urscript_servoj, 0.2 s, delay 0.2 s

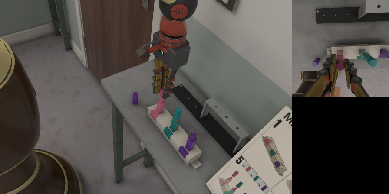R joints 37 17 31 90 0 41 -34, 484 -346 137, 0 0 -100, -6 -100 0, 16. Torso joints 261. Base. Camera 92 -730 729, 43 50 -76, 81 -59 7
servoj([0.6524, 0.3049, 0.5439, 1.5759, -0.0005, 0.7112, -0.5948])
rq_move(223)
set_torso([0.261])
set_base([0.000, 0.000, 0.0000])

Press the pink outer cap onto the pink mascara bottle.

servoj([0.6526, 0.3241, 0.5616, 1.5753, -0.0008, 0.6749, -0.5949])
rq_move(238)
